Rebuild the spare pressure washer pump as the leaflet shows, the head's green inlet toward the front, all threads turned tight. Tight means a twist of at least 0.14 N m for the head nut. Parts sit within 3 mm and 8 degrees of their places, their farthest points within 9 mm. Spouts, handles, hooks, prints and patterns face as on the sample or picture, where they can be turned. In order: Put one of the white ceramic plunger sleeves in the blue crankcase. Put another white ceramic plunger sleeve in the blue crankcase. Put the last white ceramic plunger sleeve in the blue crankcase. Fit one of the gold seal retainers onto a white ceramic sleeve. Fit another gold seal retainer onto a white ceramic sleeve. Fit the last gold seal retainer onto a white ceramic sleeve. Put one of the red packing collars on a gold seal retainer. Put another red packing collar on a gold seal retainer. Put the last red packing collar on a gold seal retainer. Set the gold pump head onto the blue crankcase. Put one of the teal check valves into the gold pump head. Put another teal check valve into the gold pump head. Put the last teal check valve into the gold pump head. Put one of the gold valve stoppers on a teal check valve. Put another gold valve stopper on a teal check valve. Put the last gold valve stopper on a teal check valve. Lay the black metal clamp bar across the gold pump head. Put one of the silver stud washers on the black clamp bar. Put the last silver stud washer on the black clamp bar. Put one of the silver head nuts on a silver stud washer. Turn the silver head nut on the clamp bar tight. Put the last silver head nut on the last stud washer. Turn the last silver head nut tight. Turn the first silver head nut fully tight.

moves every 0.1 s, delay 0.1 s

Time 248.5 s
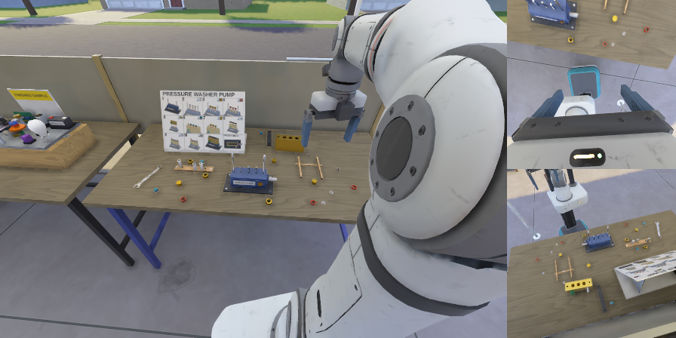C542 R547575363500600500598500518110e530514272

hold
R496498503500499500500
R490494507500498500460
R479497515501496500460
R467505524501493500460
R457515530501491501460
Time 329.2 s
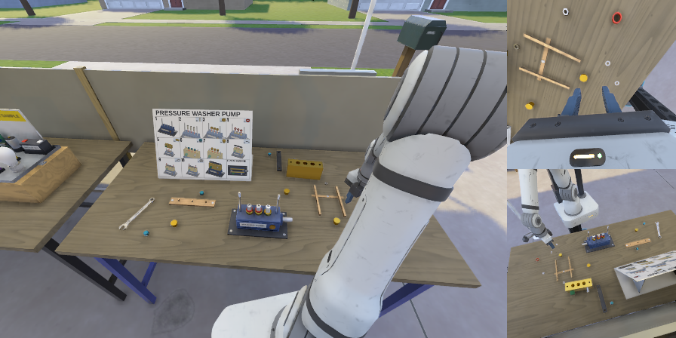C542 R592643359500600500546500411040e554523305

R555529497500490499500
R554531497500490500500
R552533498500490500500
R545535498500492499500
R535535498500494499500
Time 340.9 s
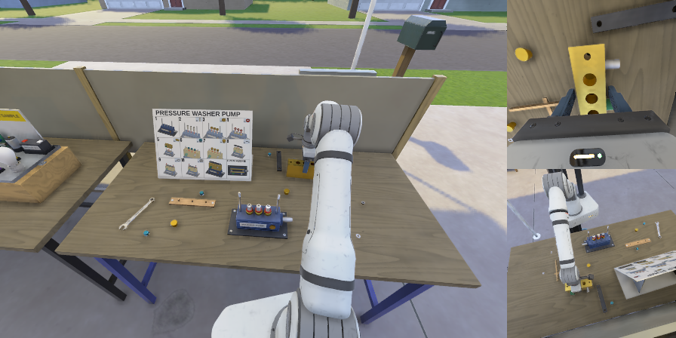C542 R561659433500600500515500599053e545558353

R500500500500500500460
R500499499500500500460
R500499499500500500490
R500499499500500500490
R500499499500500500490
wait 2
R500499500
hold
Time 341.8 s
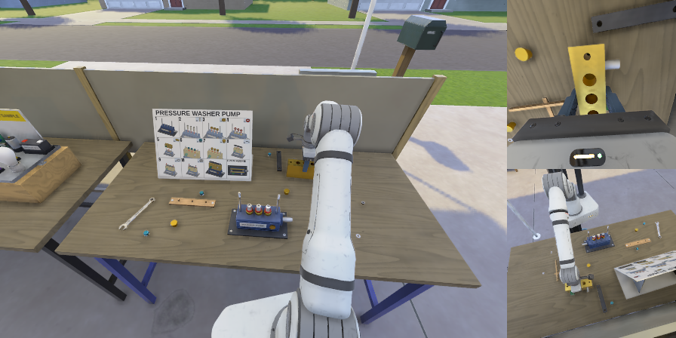C542 R561659433500600500515500599047e545558353

R500494500
R500485500
R498475498500504500500
R495465494501509500500
R491462489501514500500
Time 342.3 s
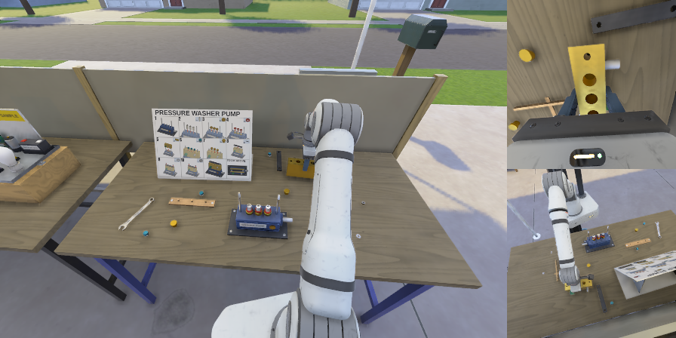C542 R560654432500600500520500598047e544555350

R488459485501517500500
R487464484500519500500
R486468483501520500500
R486474482500520500500
R487476484501520500500
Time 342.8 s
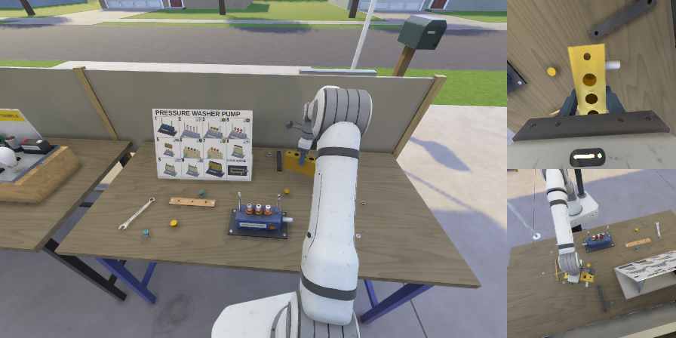C542 R553642424500600500551500586047e541544341

R487476483500520500500
R487477483500520500500
R487477483500520499500
R487478483501520499500
R487478482500520500500
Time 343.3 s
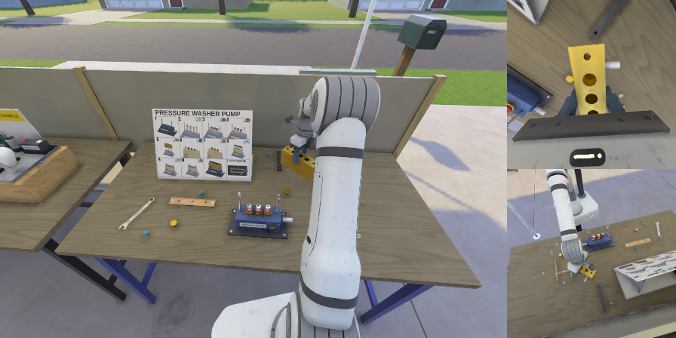C542 R548635417500600500576500565047e538538335

R487479483500520500500
R487479483500520500500
R486480483501520500500
R486479482500520500500
R487480483500519500500
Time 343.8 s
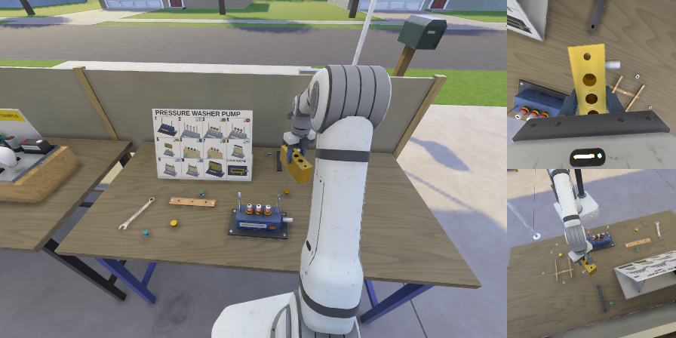C542 R540628408500600500595500530047e534530325

R487481483500519500500
R487481483500520500500
R487480482500520500500
R487481482500520500500
R487481483500520500500
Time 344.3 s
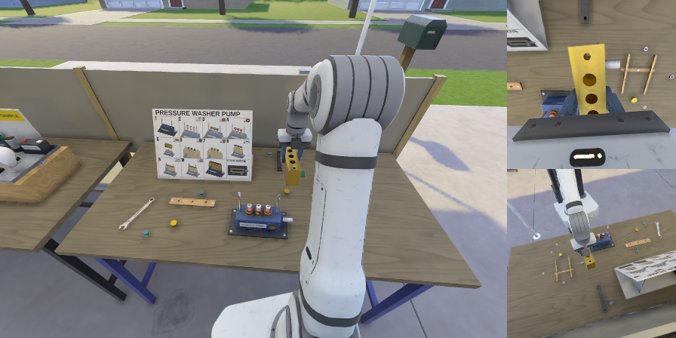C542 R534623400500600500600500495047e531525316

R487482483500520500500
R487482483500520500500
R487482482500520500500
R487482482500520500500
R487482483500520500500
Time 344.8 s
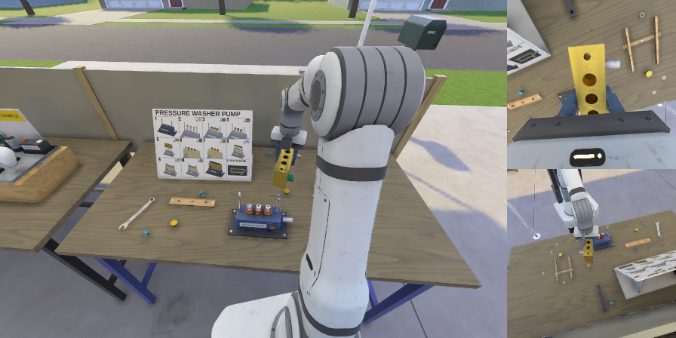C542 R527617392500600500592500460047e529521308

R486483483500519500500
R487483483500520500500
R487483483500520500500
R487483483500520500500
R487484483500520500500
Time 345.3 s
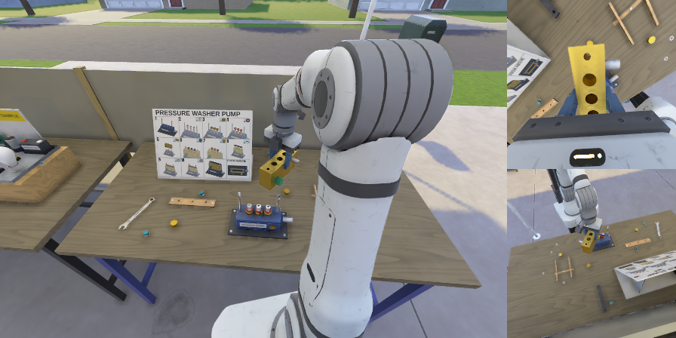C542 R521613384500600500572500431047e527518299

R487485482500520500500
R487485482500520500500
R487485483500519500500
R487485483500520500500
R487486483500520500500
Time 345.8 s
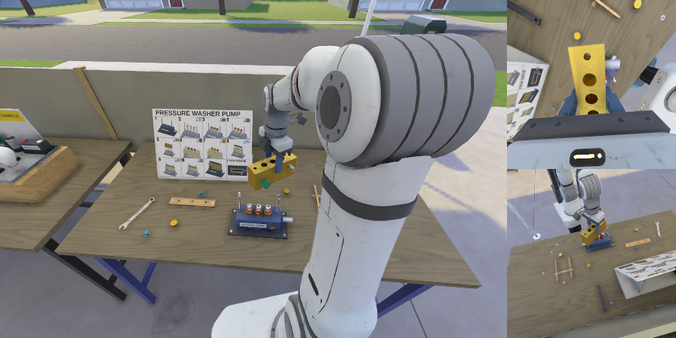C542 R514609376500600500543500410047e527516291

R487487483500520500500
R487488483500520500500
R487489483500520500500
R487491482500520500500
R488493484500518500500
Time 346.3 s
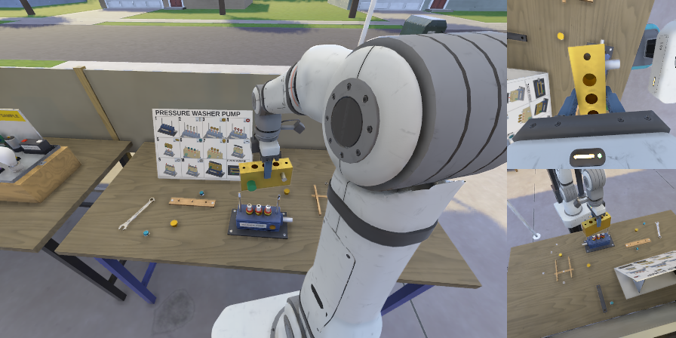C542 R507607368501600500509500400047e527515284

R490497487500515500500
R493501491500510500500
R497506494500506500500
R499505497
hold
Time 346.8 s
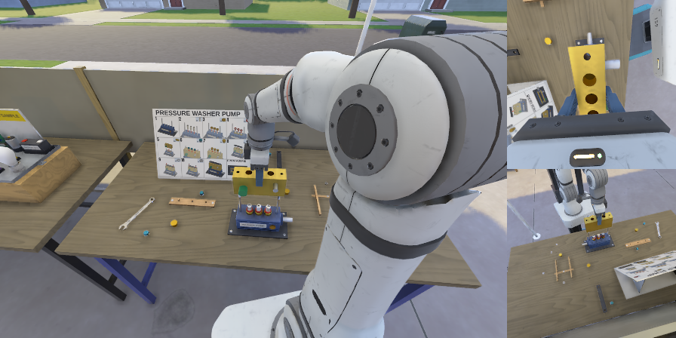C542 R504612364501600500492500400047e526515283

hold
hold
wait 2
R500492499500500501500
R500494499
R501498499
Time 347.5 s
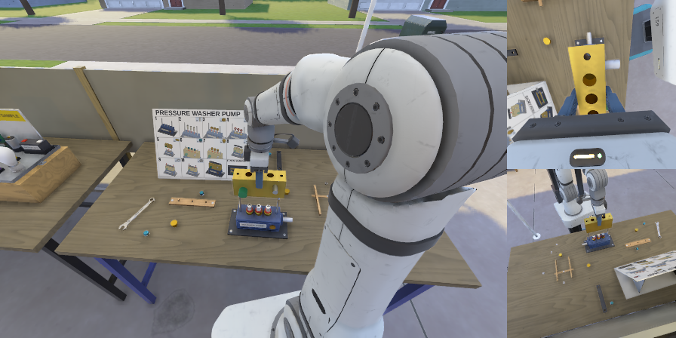C542 R504612364500600500492500400047e526515283

R501501499500500501500
R500501499
R500502499
R500506499
R500511499
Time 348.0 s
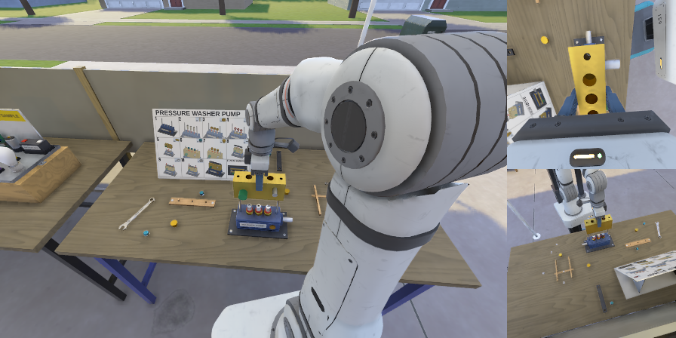C542 R504616364499600500492500400047e526515285

R501513499
R501514499
R500514499
R500515499
R500514499
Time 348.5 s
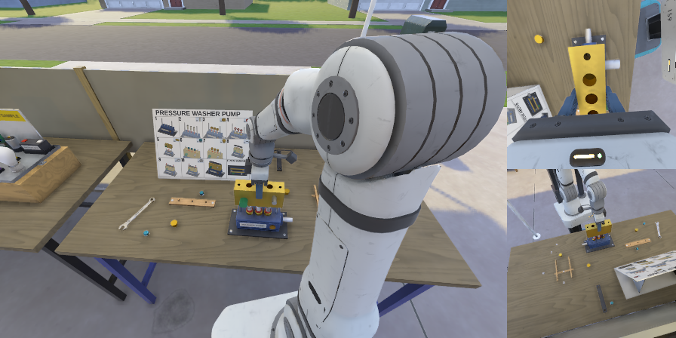C542 R504627364499600500492500400047e524516291

R501514499
R500514499
R500514499
R500514499
R501513499
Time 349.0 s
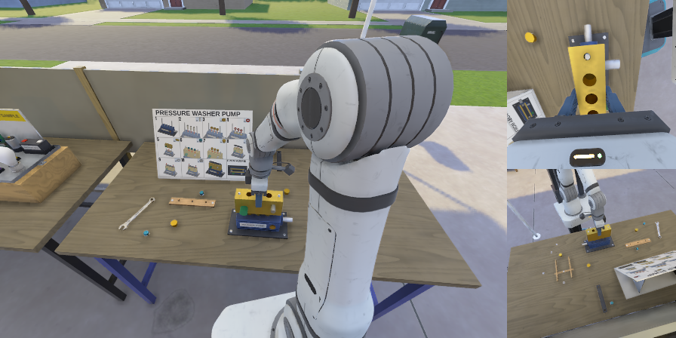C542 R504638364499600500492500400047e523518298

R501512499
R500509499
hold
R500506499
hold
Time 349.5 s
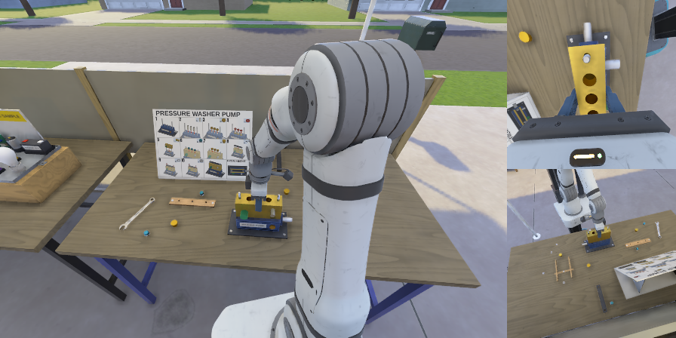C542 R504642365500600500492500400047e522519301

hold
R500499499
R500494499
R500493499
R500499499500500500512
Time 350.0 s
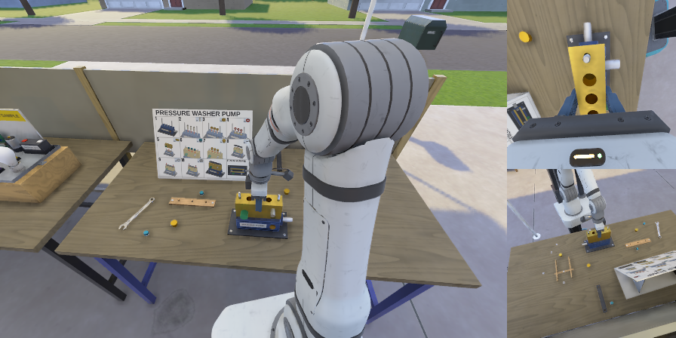C542 R504641364500600500492500400047e522519299

hold
hold
hold
hold
hold
